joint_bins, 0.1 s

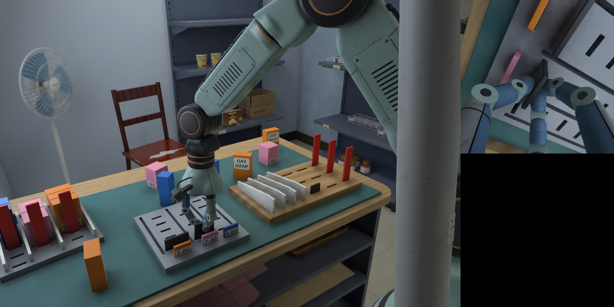R joints -26 21 108 0 43 30, 387 221 915, -4 6 -100, 100 -6 -5, 1, tips 0 -12 147, 6 5 146, -6 5 145. Torso joints 247. Base. Camera -195 536 1378, 76 -52 -40, -57 -82 -3

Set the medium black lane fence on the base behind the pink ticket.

127 129 127 125 128 132 9 128 128 128 128 128 128 128 128 128 128 128 128 128
